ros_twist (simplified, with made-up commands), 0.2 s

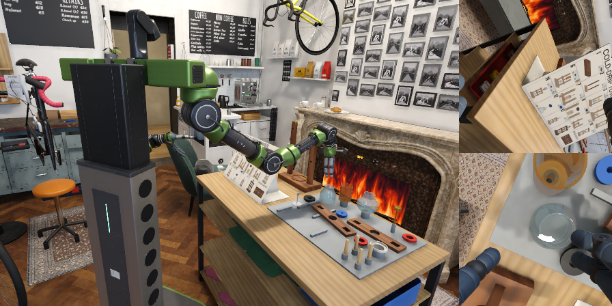R 639 -664 160, -4 -17 -98, -99 11 3, 67, tips 0 -43 145, 12 41 146, -12 41 146. L 611 196 183, 57 -72 -40, -10 -54 84, 126, tips 0 75 145, 12 -74 147, -12 -74 147. Base. Camera -728 -709 657, 87 39 -31, 42 -91 2

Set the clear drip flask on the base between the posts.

right_twist: {linear: {x: -0.054, y: -0.009, z: -0.052}, angular: {x: 0.00, y: -0.07, z: 0.08}}
right_gripper: {position: 0.067}
right_thumb: {thumb_x: 0.000, thumb_y: 0.000, thumb_z: 0.000}
right_index: {index_x: 0.000, index_y: 0.000, index_z: 0.000}
right_middle: {middle_x: 0.000, middle_y: 0.000, middle_z: 0.000}
left_twist: {linear: {x: 0.000, y: 0.000, z: 0.000}, angular: {x: 0.00, y: 0.00, z: 0.00}}
left_gripper: {position: 0.126}
left_thumb: {thumb_x: 0.000, thumb_y: 0.000, thumb_z: 0.000}
left_index: {index_x: 0.000, index_y: 0.000, index_z: 0.000}
left_middle: {middle_x: 0.000, middle_y: 0.000, middle_z: 0.000}
cmd_vel: {linear: {x: 0.000, y: 0.000}, angular: {z: 0.00}}
